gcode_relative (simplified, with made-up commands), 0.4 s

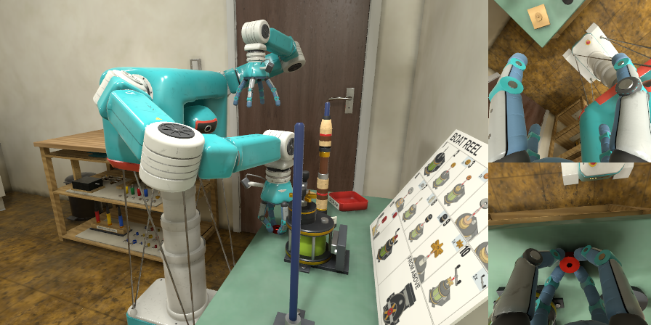R 414 -192 15, 0 0 -100, 78 63 -1, 22, tips 0 -18 123, 17 0 124, 0 18 123, -18 0 124. L 275 84 307, 0 0 -100, 0 -100 0, 126, tips 0 73 123, 73 0 123, 0 -73 123, -73 0 123. Base. Camera 560 -841 372, -33 91 -27, 94 33 -2

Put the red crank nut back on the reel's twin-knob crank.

T1 G91 G1 X-0.7 Y0.0 Z1.5 A0.0 B0.0 C0.0 S5.1
T1 M100 (thumb) 0.0 9.0 -5.7
T1 M100 (index) -13.5 0.0 -8.6
T1 M100 (middle) 0.0 -13.7 -8.6
T1 M100 (ring) 13.4 0.0 -8.6
